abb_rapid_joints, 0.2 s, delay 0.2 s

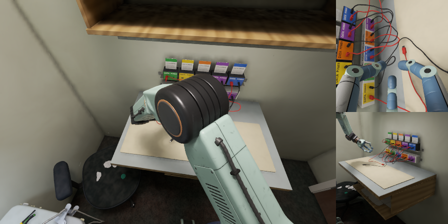R joints -44 46 93 -70 68 -37, 521 228 980, 56 -62 -54, -31 45 -84, 27, tips 0 -21 147, 19 11 147, -19 11 147. Torso joints 306. Base. Head 8 50. Camera 46 221 1555, 64 9 -77, 14 -99 0
MoveAbsJ [-44.1,45.7,92.7,-69.9,68.4,-37.0], vmax, fine, tool0;
g_MoveTo 26.9;
Set_thumb [0.0,-20.9,146.9];
Set_index [18.9,10.9,146.9];
Set_middle [-18.6,11.1,146.7];
Set_torso [306.1];
Set_base [0.0,0.0,0.0];
Set_head [8.1,49.9];

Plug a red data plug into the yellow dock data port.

MoveAbsJ [-41.0,52.4,82.7,-56.4,74.9,-36.4], vmax, fine, tool0;
g_MoveTo 27.0;
Set_index [18.8,10.9,146.9];
Set_middle [-19.5,11.6,147.0];
Set_base [0.0,-0.1,0.0];
